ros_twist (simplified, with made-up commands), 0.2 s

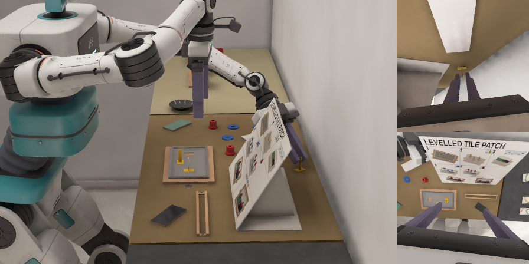R 436 -63 249, 0 0 -100, 0 -100 0, 128. L 697 86 37, 48 -62 -62, 79 61 0, 18. Base. Camera 578 -1612 822, -9 92 -39, 100 9 -1

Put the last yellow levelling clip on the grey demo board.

right_twist: {linear: {x: 0.000, y: 0.000, z: 0.000}, angular: {x: 0.00, y: 0.00, z: 0.00}}
right_gripper: {position: 0.128}
left_twist: {linear: {x: 0.006, y: -0.009, z: -0.013}, angular: {x: 0.00, y: 0.00, z: 0.00}}
left_gripper: {position: 0.018}
cmd_vel: {linear: {x: 0.000, y: 0.000}, angular: {z: 0.00}}
